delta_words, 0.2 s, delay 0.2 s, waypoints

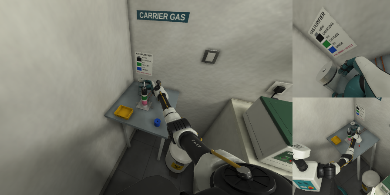R -29 513 730, -93 16 33, 34 1 94, 48, tips 14 14 124, 23 77 126, 6 77 125, -10 43 56, -22 42 51. Base. Head -25 40. Camera 618, 1 67 74, 100 -1 0

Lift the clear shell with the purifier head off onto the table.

R right 1 down 4 tipaway 0 close 14t501505500i500497500m500497499r500500500l500500500 B500500500 E501500
